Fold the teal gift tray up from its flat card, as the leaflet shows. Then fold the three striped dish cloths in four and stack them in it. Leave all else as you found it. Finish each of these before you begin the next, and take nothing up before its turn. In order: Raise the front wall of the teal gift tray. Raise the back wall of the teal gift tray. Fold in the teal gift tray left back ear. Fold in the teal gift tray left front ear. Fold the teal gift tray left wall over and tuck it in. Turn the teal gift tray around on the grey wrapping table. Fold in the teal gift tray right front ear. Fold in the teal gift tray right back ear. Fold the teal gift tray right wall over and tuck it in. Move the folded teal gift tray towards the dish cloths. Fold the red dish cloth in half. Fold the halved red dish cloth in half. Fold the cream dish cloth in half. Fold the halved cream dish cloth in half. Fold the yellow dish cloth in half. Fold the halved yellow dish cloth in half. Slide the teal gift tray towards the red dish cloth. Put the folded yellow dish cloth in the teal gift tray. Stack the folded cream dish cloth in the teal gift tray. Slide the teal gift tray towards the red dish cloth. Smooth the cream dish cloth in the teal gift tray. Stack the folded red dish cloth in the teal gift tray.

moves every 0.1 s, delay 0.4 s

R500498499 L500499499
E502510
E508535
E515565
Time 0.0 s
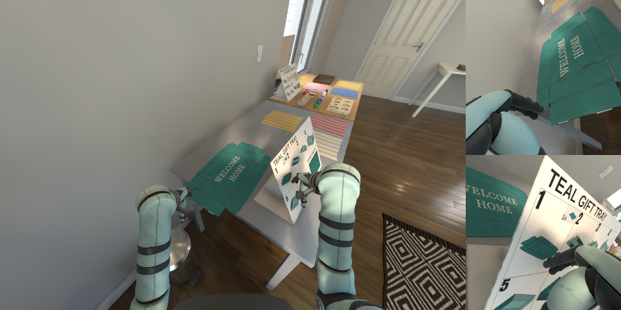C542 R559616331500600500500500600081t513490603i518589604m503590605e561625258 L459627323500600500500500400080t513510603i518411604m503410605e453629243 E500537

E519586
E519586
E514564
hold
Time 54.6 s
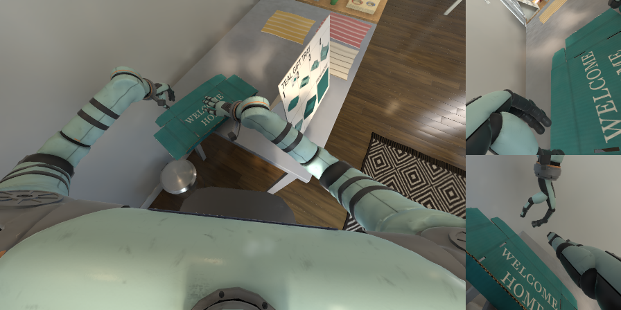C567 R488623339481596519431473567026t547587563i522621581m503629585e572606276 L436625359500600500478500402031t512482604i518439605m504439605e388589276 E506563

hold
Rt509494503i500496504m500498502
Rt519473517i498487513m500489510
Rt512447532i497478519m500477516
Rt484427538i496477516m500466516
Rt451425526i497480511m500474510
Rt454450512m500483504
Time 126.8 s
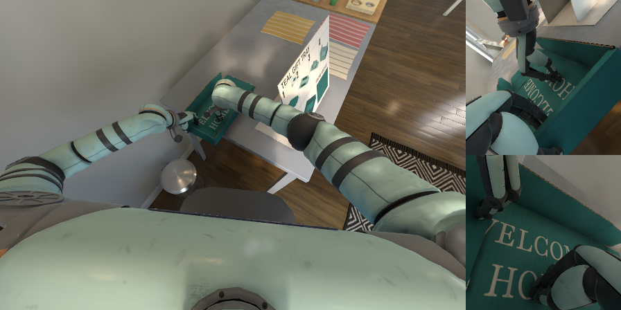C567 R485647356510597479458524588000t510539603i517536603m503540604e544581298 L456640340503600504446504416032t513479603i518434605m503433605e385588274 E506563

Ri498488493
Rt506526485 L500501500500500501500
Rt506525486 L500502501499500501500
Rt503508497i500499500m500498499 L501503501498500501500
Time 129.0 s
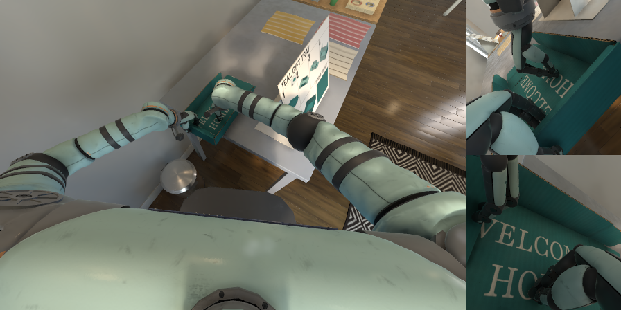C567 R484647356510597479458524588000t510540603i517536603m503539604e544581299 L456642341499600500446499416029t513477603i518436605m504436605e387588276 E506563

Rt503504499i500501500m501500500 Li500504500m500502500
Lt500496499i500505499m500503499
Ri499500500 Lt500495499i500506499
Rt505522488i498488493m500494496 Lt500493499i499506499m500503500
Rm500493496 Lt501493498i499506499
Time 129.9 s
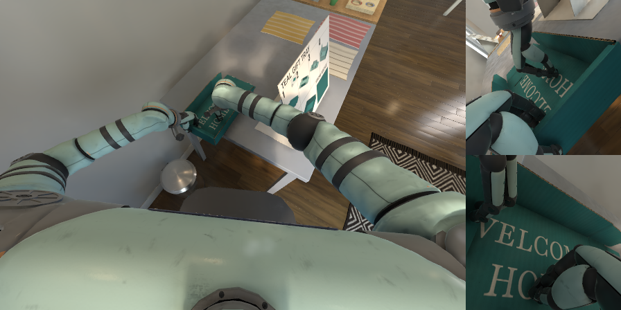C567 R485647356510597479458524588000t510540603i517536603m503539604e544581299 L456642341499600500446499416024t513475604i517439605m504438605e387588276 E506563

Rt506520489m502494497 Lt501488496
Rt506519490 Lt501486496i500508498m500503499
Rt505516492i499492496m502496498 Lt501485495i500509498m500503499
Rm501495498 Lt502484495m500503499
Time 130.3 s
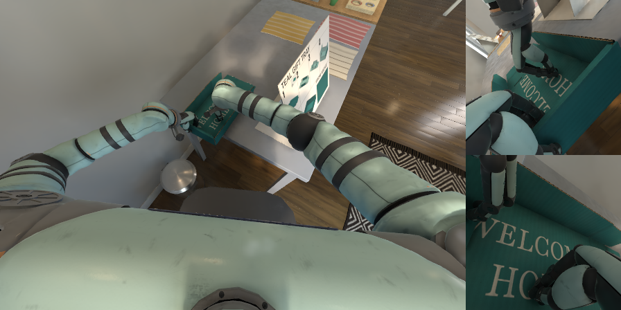C567 R485647356510597479458524588000t510541603i517536603m502539604e545581299 L456642341499600500446499416020t513474603i517441604m504441605e387588276 E506563

Rt505517491i499491495 Lt502483494i500510498m500503499
Rt503511496i499495498m500497499 Lt502482493m500504499
Rt505517491i499491495m501495497 Lt502480493i499511497
Rt505519490i499490494 Lt502479492i499512496m500504499
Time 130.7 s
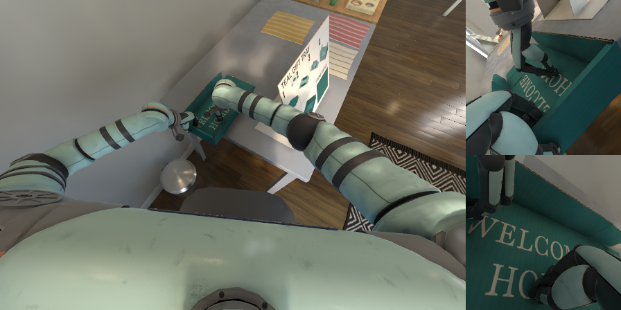C567 R485647356510597479458524588000t510540603i517536603m503539604e545581299 L456642340499600500446499416017t513473603i518444605m503443604e387588276 E506563

Rt505516492i499492495 Lt502478491i499513496
Rt506526484i498485491m500491495 Lt503477491m500505499
Rt506527484 Lt503476490i500514496
L501499501
Lt503474488i500515495
Rt506525485i498487492m500492495 L501500501i499516494m500506498
Rt506524486i498488493 Lt503473487i499517494
Rt506525485 Lt503476489i499515495
Ri498487492 Lt501490496i500506498m500502499
Rt505524487i498488493m500492496 Lt500501500i501500500m500499500
Rt505524486 Lt500501500i501499500
Rt506525485i498487492m500492495 Lt500501500i500498500m500498500
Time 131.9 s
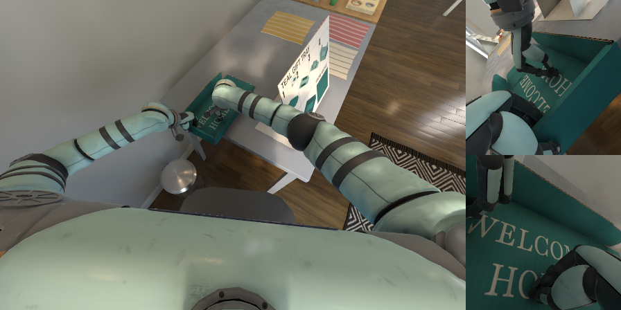C567 R485647356510597479458524588000t511541603i517535603m504540604e545581299 L456642340499600500446500416016t513472603i517444605m503444605e387588276 E506563

Rt505524487i498488493m500492496 Lt500501500i500498500m500497500
Rt505524486
Rt505523487 L500501500i500499500
Rt505521488i498490494m501494496 L501503501
Rt505521489 L501505501
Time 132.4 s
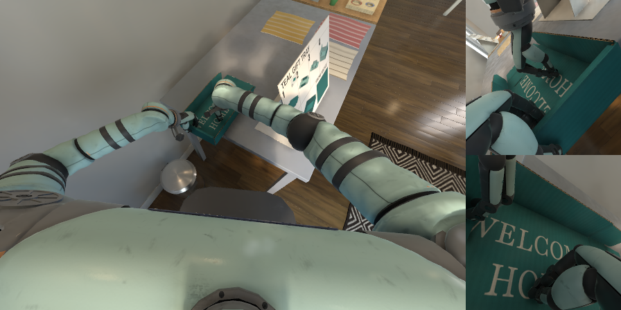C567 R485647356510597479458524588000t511541603i517535603m504540604e544581299 L456642340499600500446500416022t512476604i518441605m503441604e387588276 E506563

Rt505523487i498489493m500493496 L501505500i500501500
Rt505527484i498485491m499491495 L500505500t501499499i500502500
L500504501500501499500t501498499m501501500
L500503500
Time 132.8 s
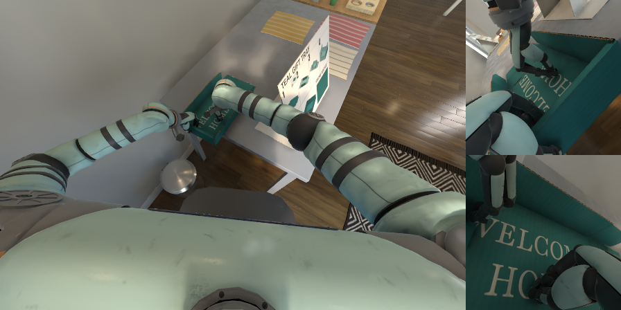C567 R485647356511597479458524588000t512540603i518535603m505540604e544581299 L456643341500600500446500416025t512477604i518439605m503439605e387588276 E506563

Rt505520489i499490495m501494497 L500501500500500500500t500500501m501500501
Rt505517491i499493496m502495497 Lt500495499i500505499m500501500
Rt505513494i499495497m502497498 Lt501489497i500508498m500504499
Rt504506498i500499500m501499500 Lt501487496i500509498
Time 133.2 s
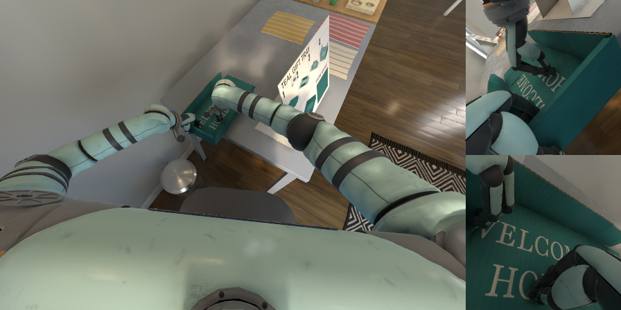C567 R485647356511597479458524588000t510541603i517534602m502539604e545581299 L457645341501600500446500416025t513477603i518439605m504439605e388589275 E506563

Rt503508496i499498499m501498499 Lt502477492i499515496m500507498
Rt503510496m500497499 Lt504466483i499523492m500511496
Li499523491
Rt504514494i499493497m500496498 Lt505465482i500524491m500512496
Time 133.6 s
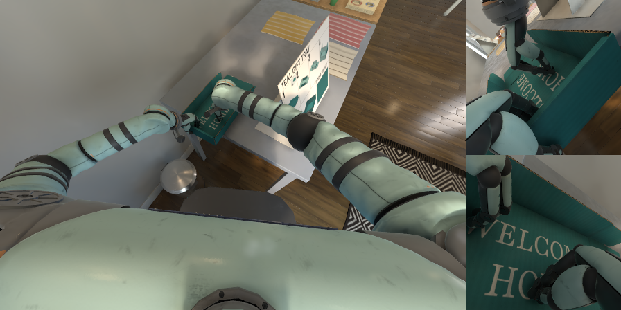C567 R485647356510597479458524588000t511541603i519535603m504540604e544581299 L456645341500600500446500416022t513476603i518441605m504441605e387589275 E506563

Rt505523487i498487493m501493496 Lt505465481
Rt505520489i499488493
Rt506517492i500490495m501495498 Li495518492m500506498
Rt506518491i499491495m501494497 Lt504469482i494516493m500506498
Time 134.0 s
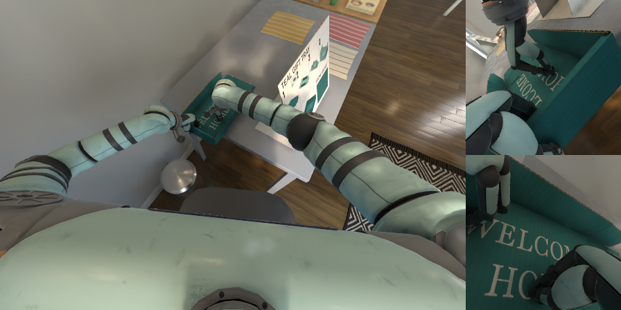C567 R485647356510597479458523588000t510541603i517537604m503540604e545581299 L456645341500600500446500416016t513473603i518445604m503444604e387589275 E506563

Rt506521489i499489494m501493497
Rt504506498i500499500m501498500
Rt504504499i500501500m502499500
Rt504503499
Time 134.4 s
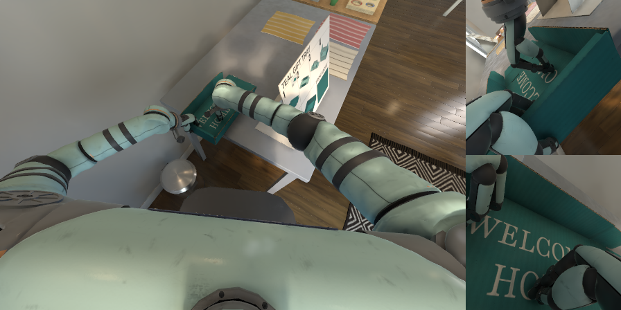C567 R485647356511597479458523588000t510541602i517535603m503540604e545581299 L456645340500600500446500416004t513467602i520451603m503451602e388589275 E506563

Rt503504499
Rt503508497i499496498m500498499 Li493517491m501506497
Rt504510496i499495498m500497499
Rt503509496i499496498
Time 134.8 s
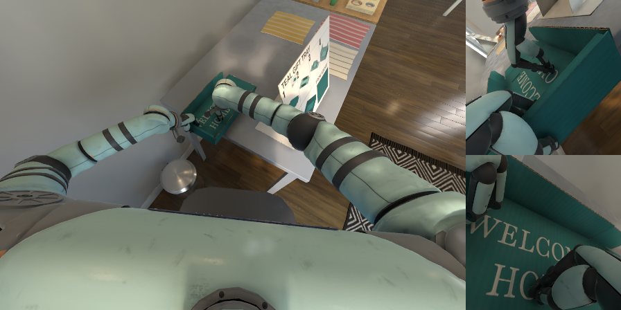C567 R485647357511597479458523588000t511540603i518537604m504540604e545581298 L456645340500600500446500416003t514468602i524453603m503452602e388589275 E506563

Rt504508497
Rt504509496 Lt507469481i499517492m500507497
R501499500t504514494i499493496m501496498
R501494498t505515493i499492496m501495498
R501488494t504509496i499496498m501497499 Li495518490
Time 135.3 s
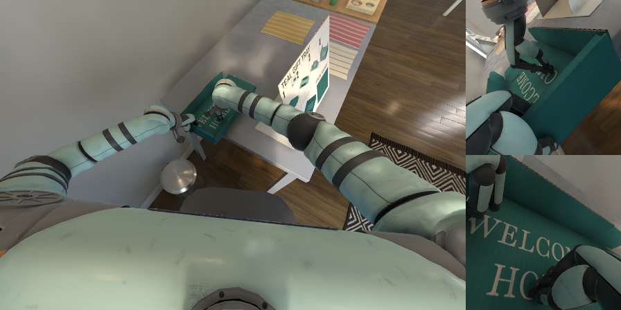C567 R485647357511597479458523588000t510541603i517537603m503540604e545581299 L456645340500600500446500416003t512468602i517452603m504451602e388589275 E506563

R501482492
R501477492i499497498
R504473487503499502500t505520489i498488493m500493495 Lt507470482i497518491m501509495
R507470480506497504500t506526484i498484490m501490494 L500499499
